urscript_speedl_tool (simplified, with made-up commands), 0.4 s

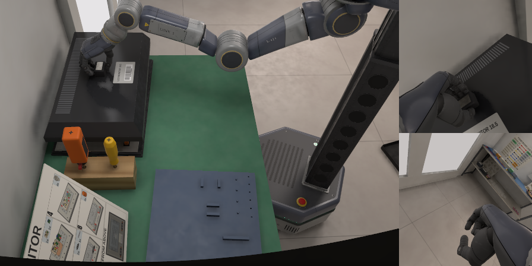R 280 858 1754, 0 100 0, -42 0 91, 4, tips 18 33 106, 18 61 108, 7 43 74, -10 40 66, -22 39 60. L -278 772 849, 0 100 0, 100 0 1, 27, tips 16 -26 124, 21 -67 125, 4 -68 125, -12 -67 122, -28 -65 109. Base. Camera 935, 3 79 61, 100 -4 0

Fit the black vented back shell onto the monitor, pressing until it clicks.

right: speedl(in_tool([0.000, 0.000, 0.000, 0.00, 0.00, 0.00]), a=5)
right: rq_move(243)
right: set_thumb([0.000, 0.000, 0.000])
right: set_index([0.000, 0.000, 0.000])
right: set_middle([0.000, 0.000, 0.000])
right: set_ring([0.000, 0.000, 0.000])
right: set_little([0.000, 0.000, 0.000])
left: speedl(in_tool([0.001, 0.002, 0.016, 0.00, 0.00, 0.02]), a=5)
left: rq_move(223)
left: set_thumb([0.000, 0.000, 0.000])
left: set_index([0.000, 0.000, 0.000])
left: set_middle([0.000, 0.000, 0.000])
left: set_ring([0.000, 0.000, 0.000])
left: set_little([0.000, 0.000, 0.000])
set_base([0.000, 0.000, 0.000])
